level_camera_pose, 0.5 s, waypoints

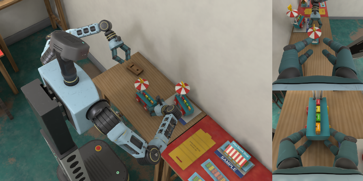R 79 1541 983, -46 65 60, 79 0 61, 49, tips 19 -31 130, 19 34 131, -19 27 131, -19 -25 130. L -87 1332 1176, 48 57 -66, -80 -2 -60, 26, tips 19 21 131, 19 -21 131, -19 -21 131, -19 21 131. Base. Camera 1578, -1 81 58, 100 2 0
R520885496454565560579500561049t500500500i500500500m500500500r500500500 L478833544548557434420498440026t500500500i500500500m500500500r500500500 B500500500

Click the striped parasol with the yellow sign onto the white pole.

R520886496454564561580500561034t500513497i500480495m501483493r501518493 Li500498500
